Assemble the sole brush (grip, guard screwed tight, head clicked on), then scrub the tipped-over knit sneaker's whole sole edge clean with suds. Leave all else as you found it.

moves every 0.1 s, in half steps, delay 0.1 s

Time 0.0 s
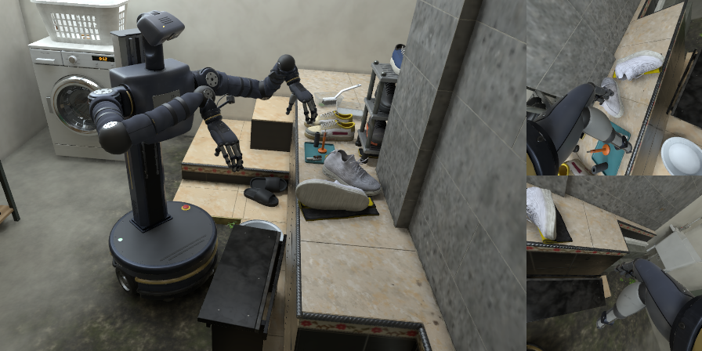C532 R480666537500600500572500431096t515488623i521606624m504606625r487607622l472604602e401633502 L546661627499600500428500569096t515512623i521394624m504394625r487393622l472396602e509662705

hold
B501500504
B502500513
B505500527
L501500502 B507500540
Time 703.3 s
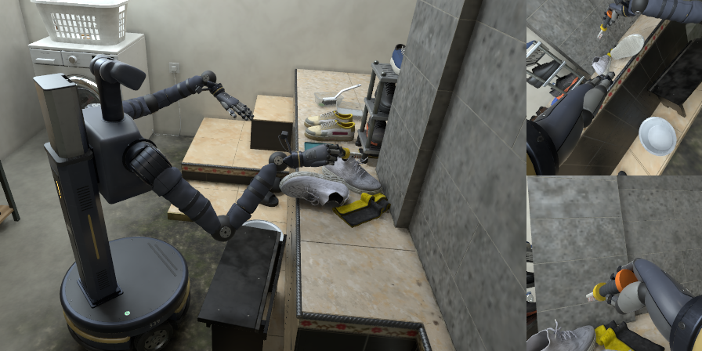C532 R578669565585531543551430449011t515533623i524564626m505554624r490543556l478541551e477725518 L473687663517598490416520550029t556396574i527356597m504347602r482355597l460377585e374680683

B497500509
B497500507
B498500504
hold
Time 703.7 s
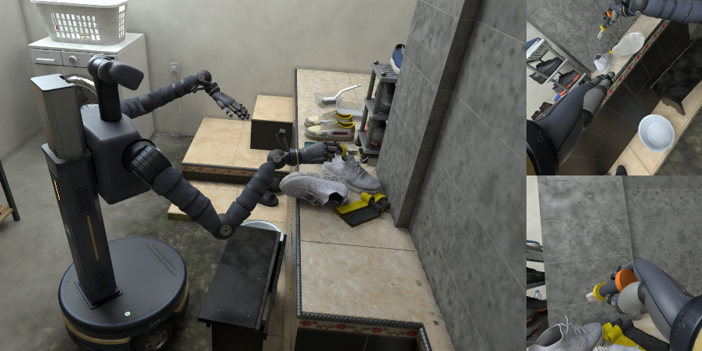C532 R576669570584531545552430451011t515533623i524564626m505554624r490543556l478541551e477725521 L468687665517598490414520547029t556396574i527356597m504347602r482355597l460377585e369680682

B500500501
B499500503
B497500506
B496500509
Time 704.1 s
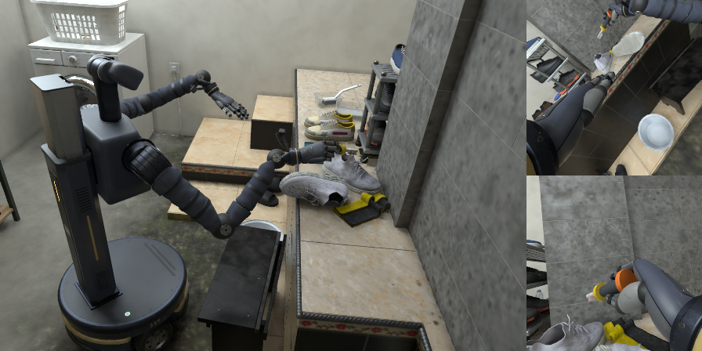C532 R576669571583531546552430451011t515533623i524564626m505554624r490543556l478541551e477725521 L467687666517598490414520547029t556396574i527356597m504347602r482355597l460377585e368680682

Rt506532486 B496500512
B495500514
L500500500 B495500515
B494500515
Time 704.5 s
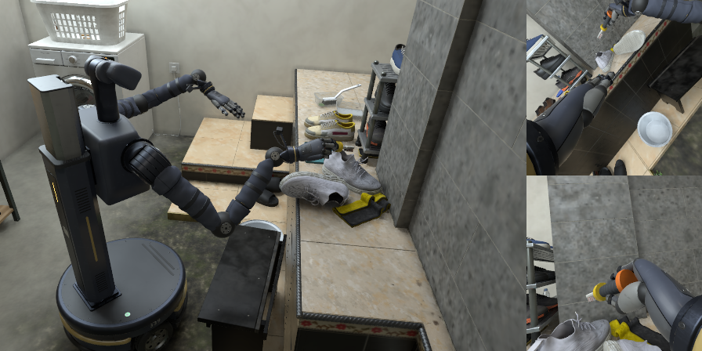C532 R574669577582531548554430453011t515533623i524564626m505554624r490543556l478541551e476725523 L462687668518598491412520544029t556396574i527356597m504347602r482355597l460377585e363680680

B494500516
B494500517
B494500517
B494500516
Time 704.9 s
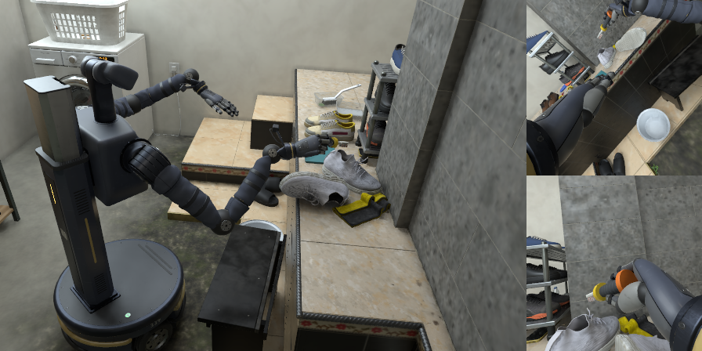C532 R570669585579531552556430456011t514533624i524564626m505554624r490543556l478541551e476725527 L454687670518598492410520539029t556396574i527356597m504347602r482355597l460377585e354680678

B494500515
B495500514
B495500512
B496500510
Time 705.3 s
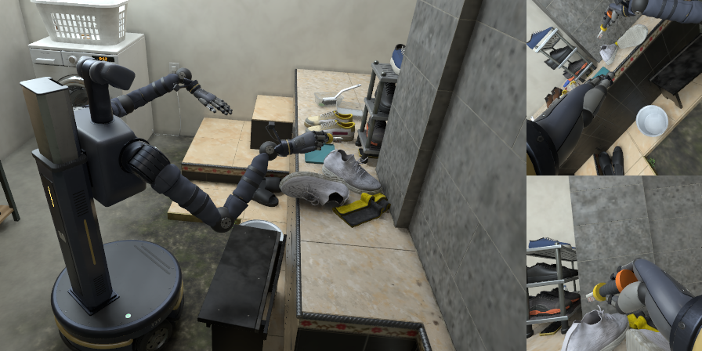C532 R567669592577531556558430458011t514533624i524564626m505554624r490543556l478541551e475725530 L447687673519598492409520535029t556396574i527356597m504347602r482355597l460377585e347680676

B497500508
B498500505
B499500502
B500500501
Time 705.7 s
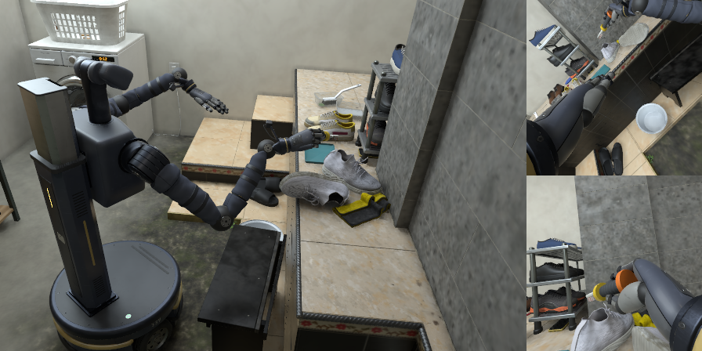C532 R564669596576531558559430460011t514533624i524564626m505554624r490543556l478541551e474725532 L443687674519598493408520533029t556396574i527356597m504347602r482355597l460377585e343680674

B499500503
B498500505
B497500508
B496500510
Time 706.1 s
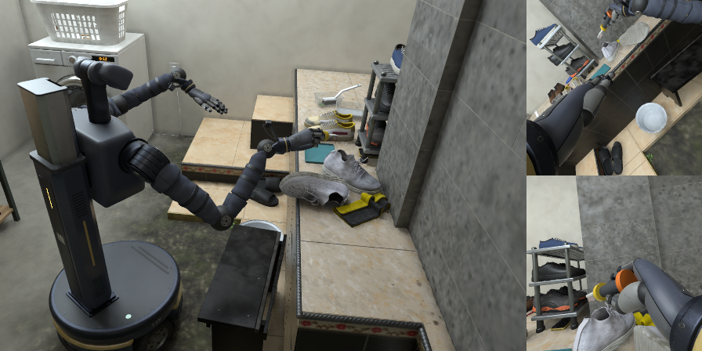C532 R564669598575531559560430460011t514533624i524564626m505554624r490543556l478541551e474725533 L442687674519598493407520532029t556396574i527356597m504347602r482355597l460377585e341680674

B495500512
B495500514
B495500516
B494500516
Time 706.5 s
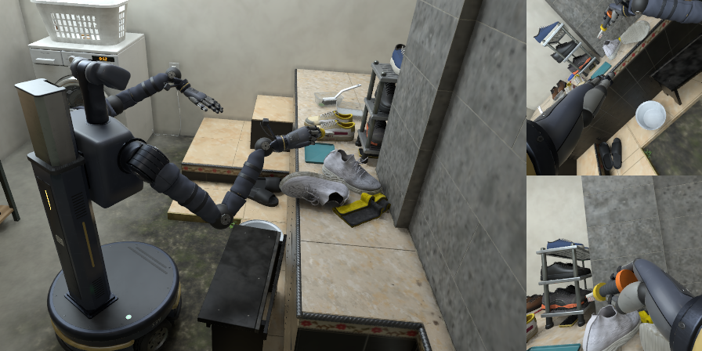C532 R561669603573531561561430462011t514533624i524564626m505554624r490543556l478541551e473725535 L436687675519598494406520529029t556396574i527356597m504347602r482355597l460377585e336680671

B494500517
B494500517
B494500516
Rt508532486i495470486 B494500515
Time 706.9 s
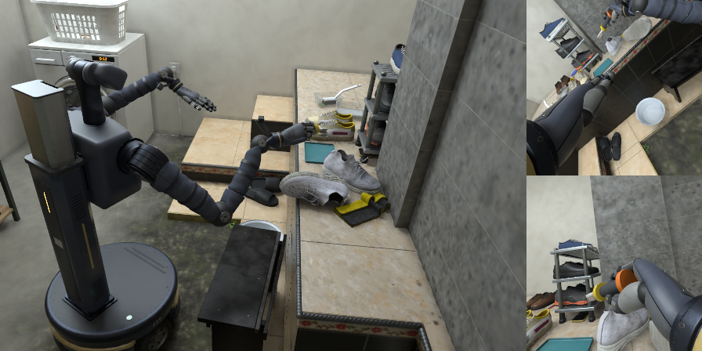C532 R556669611570531565563430466011t514533624i524564626m505554624r490543556l478541551e472725539 L427687677519598495405520524029t556396574i527356597m504347602r482355597l460377585e328680668

B494500515
B495500513
B496500511
B497500509
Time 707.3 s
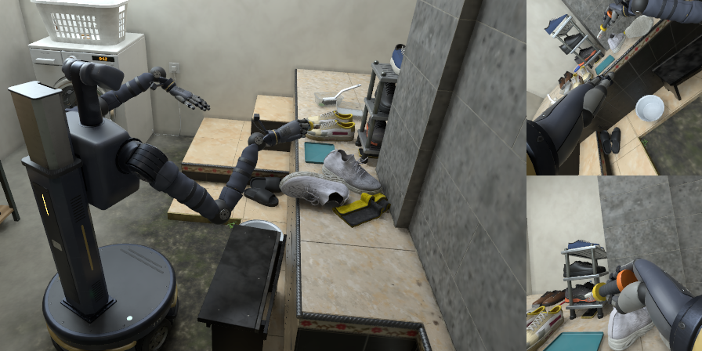C532 R551669618567531568564430468011t514533623i526563626m506554624r490543556l478541551e471725542 L420687677520598496404520520029t556396574i527356597m504347602r482355597l460377585e321680664

B497500506
Rt510531486m500497499 B498500503
hold
B500500502
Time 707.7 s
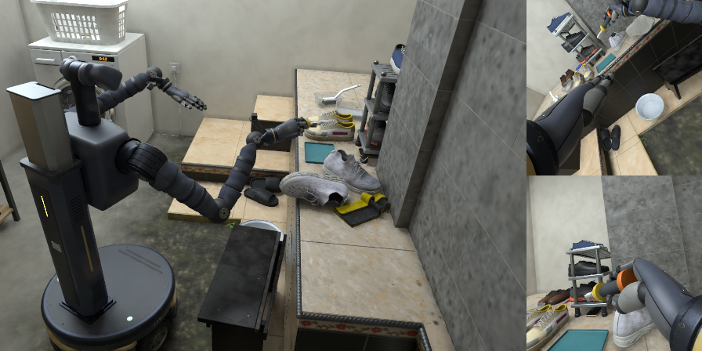C532 R549669621565531569565430470011t513533623i527563626m506555624r490543556l478541551e470725543 L417687678520598496404520518029t556396574i527356597m504347602r482355597l460377585e318680662

B499500504
Rt511532485i493470485 B497500507
B496500509
B496500512
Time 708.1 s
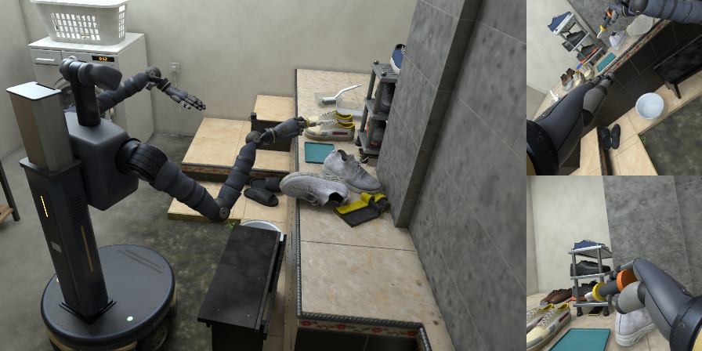C532 R548669623565531570565430471011t514533624i526563626m506554624r490543556l478541551e470725544 L415687678520598496403520517029t556396574i527356597m504347602r482355597l460377585e316680661

B495500514
Rt505532485i497469486m501501501 B495500515
B494500516
B494500516
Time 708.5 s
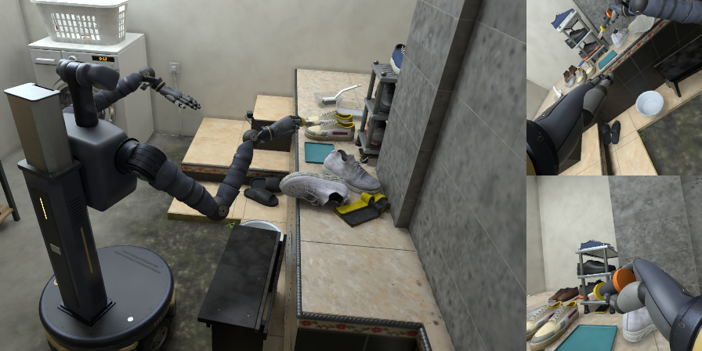C532 R543669628562531572566430473011t519532624i522564626m506552623r490543556l478541551e469725546 L408687678520598497403520513029t556396574i527356597m504347602r482355597l460377585e310680658

B494500517
Rt503532485m500501500 B494500517
B494500516
B494500514
